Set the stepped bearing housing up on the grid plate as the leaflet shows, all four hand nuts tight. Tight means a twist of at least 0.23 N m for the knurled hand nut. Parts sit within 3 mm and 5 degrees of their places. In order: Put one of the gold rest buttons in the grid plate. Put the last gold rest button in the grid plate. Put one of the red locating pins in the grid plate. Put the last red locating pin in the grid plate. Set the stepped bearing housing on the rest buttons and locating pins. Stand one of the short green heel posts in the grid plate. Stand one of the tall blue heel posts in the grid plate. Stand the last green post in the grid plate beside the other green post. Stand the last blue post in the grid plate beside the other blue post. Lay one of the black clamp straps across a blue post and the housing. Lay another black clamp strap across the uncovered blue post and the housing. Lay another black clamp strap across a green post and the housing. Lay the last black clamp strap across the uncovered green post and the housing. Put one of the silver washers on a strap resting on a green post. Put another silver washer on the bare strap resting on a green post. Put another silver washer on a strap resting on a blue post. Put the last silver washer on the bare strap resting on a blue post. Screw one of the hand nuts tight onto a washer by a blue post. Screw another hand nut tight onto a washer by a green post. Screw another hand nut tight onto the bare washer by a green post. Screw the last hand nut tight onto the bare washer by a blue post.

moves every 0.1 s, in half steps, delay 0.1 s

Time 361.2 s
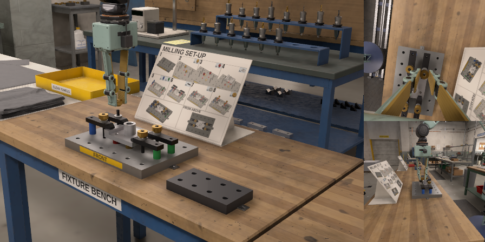C518 R449604633500600500565500576029e396447556

hold
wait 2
R500508500
R500516500
R500524500
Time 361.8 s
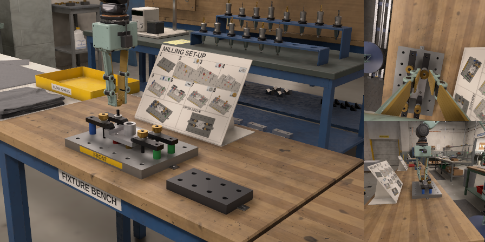C518 R449605633500600500565500576029e397448556

R500526500
R501526502
R500522500
R500512500
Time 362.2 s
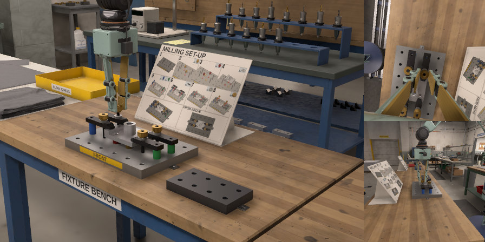C518 R449610633500600500565500576029e398450558

hold
hold
R500502500500532500500
R500504500500566500500
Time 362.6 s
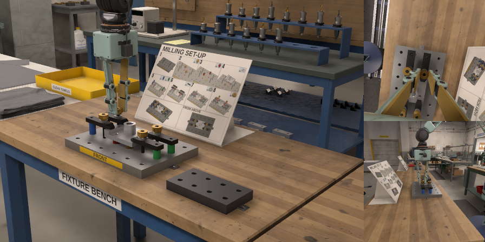C518 R449611633500600500565500576029e398451559

R500504500500580500500
R500504500500582500500
R500504500500582500500
R500504500500582500500
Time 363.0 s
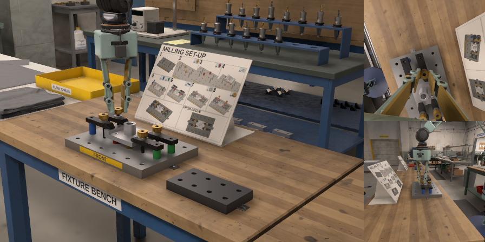C518 R449611633500600500592500539029e398451559

R500504500500582500500
R500504500500582500500
R500504500500582500500
R500504500500582500500
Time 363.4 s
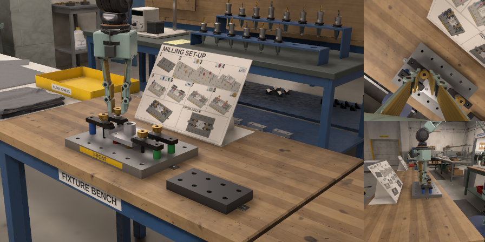C518 R449611633500600500596500472029e398451559

R500504500500582500500
R500504500500582500500
R500504500500582500500
R500504500500582500500
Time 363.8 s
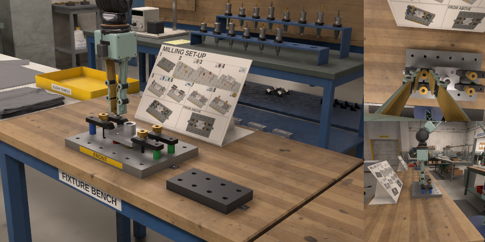C518 R449612633500600500563500422029e398451559

R500504500500582500500
R500504500500582500500
R500504500500582500500
R500502500500582500500
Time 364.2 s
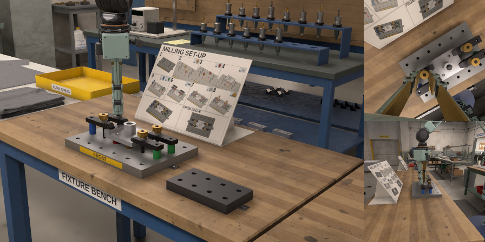C518 R449612633500600500507500400029e398451559

R500502500500582500500
R500502500500582500500
R500502500500582500500
R500502500500582500500
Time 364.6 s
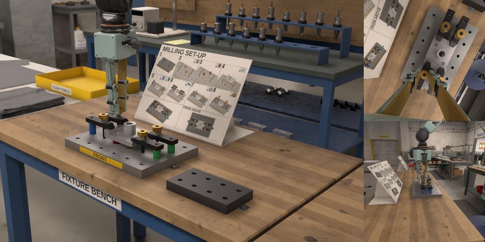C518 R449612633500600500448500414029e398451559

R500502500500580500500
R500502500500580500500
R500502500500582500500
R500502500500582500500
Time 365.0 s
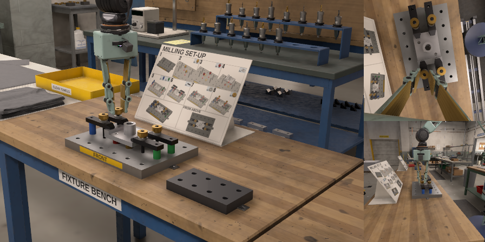C518 R449612633500600500409500459029e398451559

R500502500500582500500
R500504500500582500500
R500502500500566500500
R500502500500534500500
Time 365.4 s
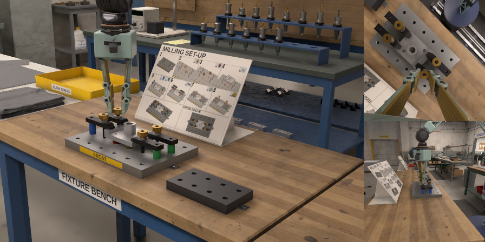C518 R449612633500600500401500511029e398451559

hold
hold
R500504500500500500510
R500504500500500500509
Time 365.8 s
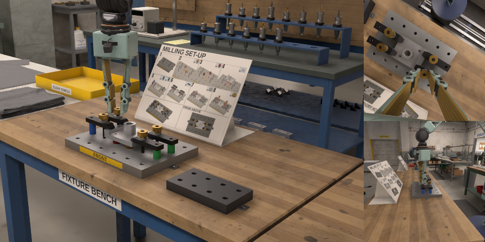C518 R449612633500600500406500533029e398451559

hold
hold
R500498500500496500500
R500498500500468500500
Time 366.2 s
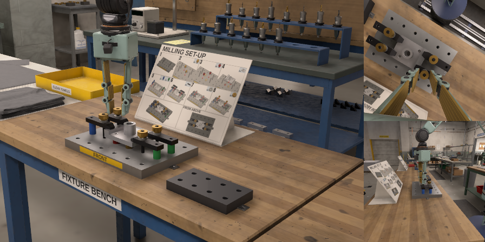C518 R449612633500600500406500533038e398452559

R500500500500438500500
R500500500500422500500
R500500500500418500500
R500500500500418500500
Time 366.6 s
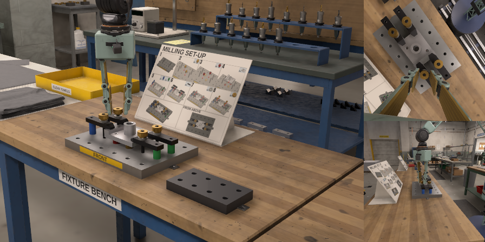C518 R449612633500600500401500488038e398451559

R500498500500418500500
R500500500500418500500
R500500500500418500500
R500500500500418500500
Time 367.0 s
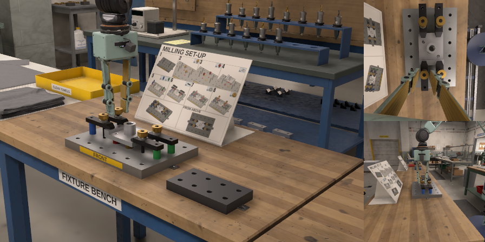C518 R449612633500600500421500438038e398451559

R500500500500418502500
R500500500500418502500
R502500500500420500500
R500500500500420500500
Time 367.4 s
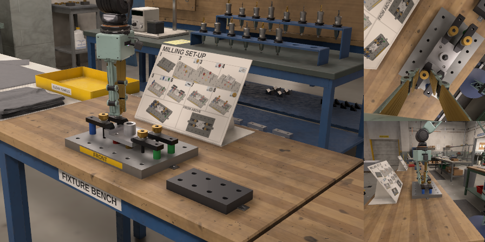C518 R449612633500600500479500402038e398451559

R500500500500418500500
R500502500500418500500
R500500500500418500500
R500498500500418500500
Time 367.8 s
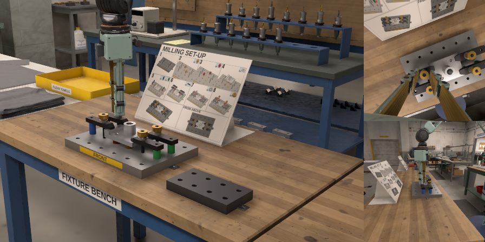C518 R449612633500600500539500408038e398451559

R500500500500418500500
R500500500500420500500
R500500500500418500500
R500500500500418500500
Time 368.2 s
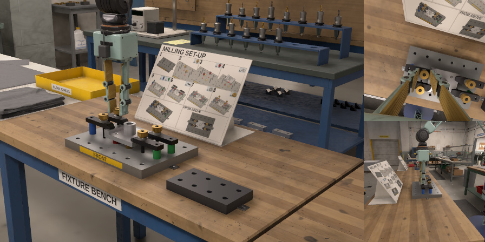C518 R449612633500600500585500447038e398451559

R500500500500418500500
R500500500500418500500
R500500500500420500500
R500500500500420500500
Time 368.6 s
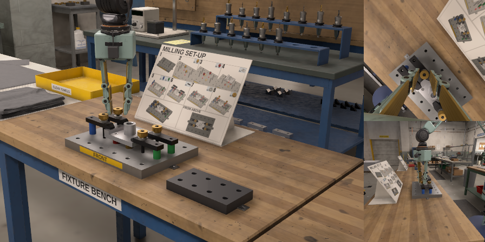C518 R449612633500600500600500506038e398451559

R500500500500418500500
R500500500500418500500
R500500500500420500500
R500500500500418500500
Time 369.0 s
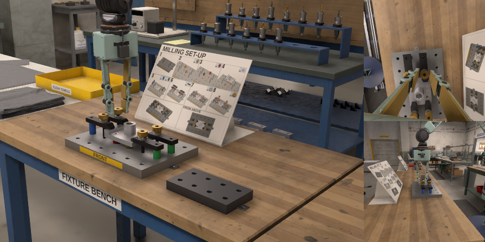C518 R449612633500600500583500556038e398451559

R500500500500418500500
R500500500500418500500
R500500500500418500500
R500500500500420500500
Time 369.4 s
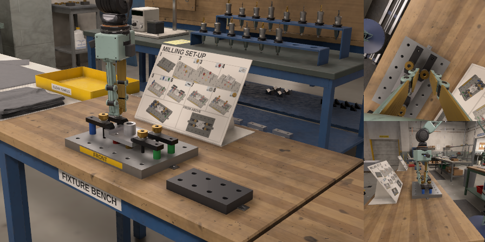C518 R449612633500600500528500596038e398451559

R500500500500420500500
R500500500500418500500
R500500500500418500500
R500498500500418500500
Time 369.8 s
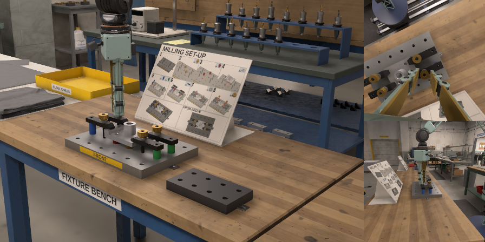C518 R449612633500600500475500597038e398451559

R502500500500434500500
R500500500500466500500
hold
hold
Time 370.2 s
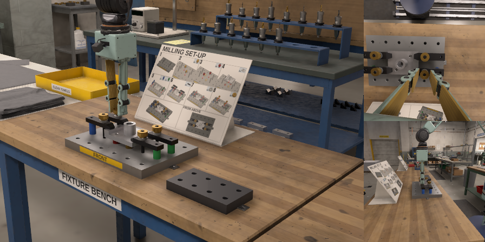C518 R449612633500600500434500575038e398451559

R500500500500502500462
hold
hold
hold
hold
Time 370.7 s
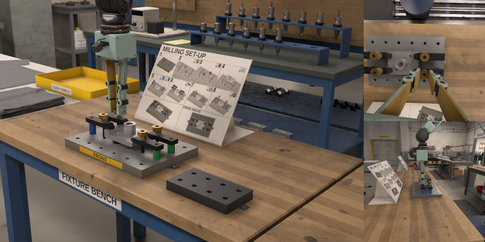C518 R449612633500600500435500576030e398451559

hold
R500500500500516500500
R500500500500548500500
R500500500500572500500
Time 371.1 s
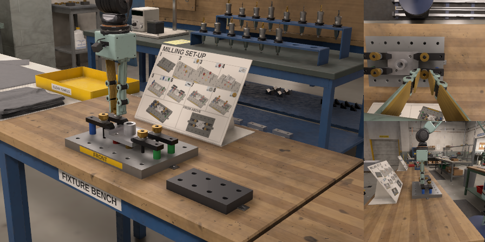C518 R449612633500600500438500579029e398451559

R500500500500580500500
R500500500500582500500
R500500500500582500500
R500500500500582500500
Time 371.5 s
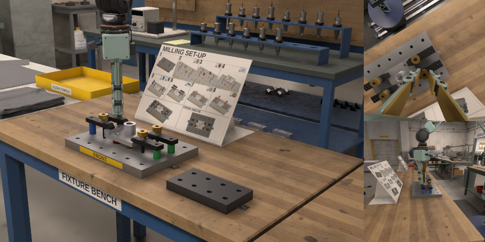C518 R449612633500600500491500600029e398451559

R500500500500580500500
R500500498500580500500
R500500498500582500500
R500500498500582500500
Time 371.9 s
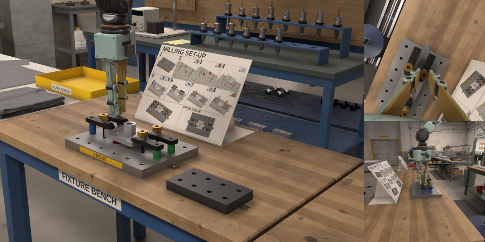C518 R449612633500600500549500587029e398451559

R500500500500582500500
R500500498500582500500
R500500498500582500500
R500500498500582500500
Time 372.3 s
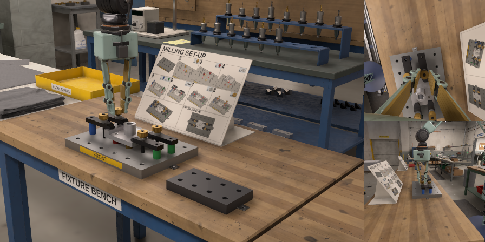C518 R449612633500600500591500542029e398451559

R500500498500582500500
R500500498500582500500
R500500498500582500500
R500500498500580500500
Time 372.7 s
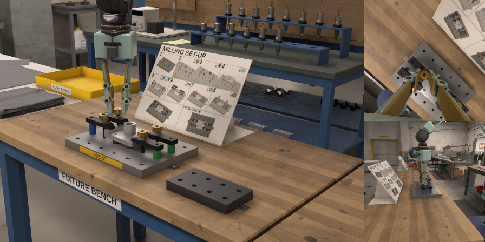C518 R449612633500600500598500482029e398451559

R500500498500582500500
R500500498500582500500
R500500498500582500500
R500500500498580500500
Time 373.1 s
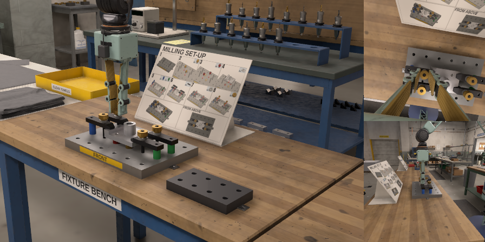C518 R449612633500600500570500429029e399451559

R500500500498580500500
R500500500500582500500
R500500498500582500500
R500500500500582500500
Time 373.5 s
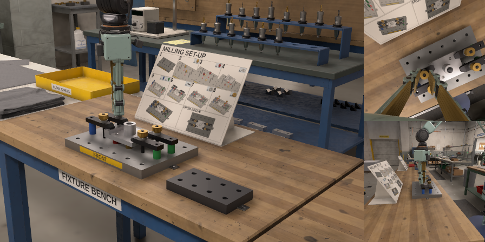C518 R449612633500600500516500401029e398451559

R500500500500582500500
R500500500500582500500
R500500500500582500500
R500500500500580500500
